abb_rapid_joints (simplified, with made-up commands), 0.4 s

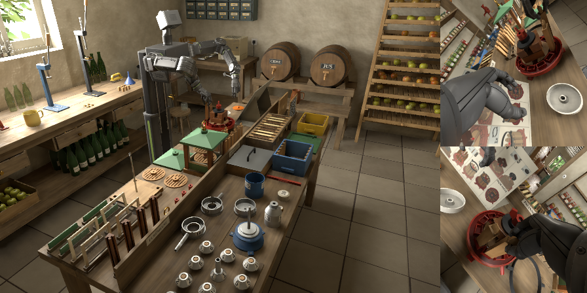R joints 98 17 -125 138 33 -79 121, 343 -11 182, 0 0 -100, 96 27 0, 11, tips 12 28 104, 19 51 105, 5 51 105, -9 36 47, -18 35 43. L joints 99 73 -124 116 100 -32 -31, 431 244 179, 0 0 -100, -48 88 0, 47, tips 12 -9 105, 20 -68 105, 5 -69 106, -8 -34 56, -18 -33 50. Torso joints 838. Base. Camera 1334 -1715 907, -41 78 -47, 89 46 -2
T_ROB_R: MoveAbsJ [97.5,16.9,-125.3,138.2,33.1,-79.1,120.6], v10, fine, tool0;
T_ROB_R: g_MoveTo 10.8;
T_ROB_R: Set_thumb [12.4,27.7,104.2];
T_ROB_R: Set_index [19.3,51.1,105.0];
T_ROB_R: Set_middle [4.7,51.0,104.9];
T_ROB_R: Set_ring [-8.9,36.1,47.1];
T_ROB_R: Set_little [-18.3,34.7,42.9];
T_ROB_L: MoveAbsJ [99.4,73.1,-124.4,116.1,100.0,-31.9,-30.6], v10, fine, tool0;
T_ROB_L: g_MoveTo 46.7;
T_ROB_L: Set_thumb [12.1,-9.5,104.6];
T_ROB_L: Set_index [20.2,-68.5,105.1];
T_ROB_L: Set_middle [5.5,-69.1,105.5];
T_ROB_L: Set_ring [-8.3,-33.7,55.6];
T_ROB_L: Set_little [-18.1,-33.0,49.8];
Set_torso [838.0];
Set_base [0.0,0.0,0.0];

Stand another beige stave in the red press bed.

T_ROB_R: MoveAbsJ [98.5,15.6,-128.0,137.0,31.2,-76.4,122.6], v30, fine, tool0;
T_ROB_R: g_MoveTo 0.0;
T_ROB_R: Set_thumb [13.9,46.8,97.2];
T_ROB_R: Set_index [17.9,40.5,101.1];
T_ROB_R: Set_middle [5.0,42.3,101.3];
T_ROB_R: Set_ring [-9.1,36.3,47.0];
T_ROB_R: Set_little [-17.8,33.9,43.5];
T_ROB_L: MoveAbsJ [99.2,73.0,-124.5,116.0,100.0,-31.6,-30.6], v10, fine, tool0;
T_ROB_L: g_MoveTo 47.3;
T_ROB_L: Set_thumb [12.1,-9.6,104.6];
T_ROB_L: Set_index [20.2,-68.6,105.1];
T_ROB_L: Set_ring [-8.3,-33.7,55.7];
T_ROB_L: Set_little [-17.9,-33.1,49.8];
Set_torso [839.4];
Set_base [0.0,-0.1,0.0];
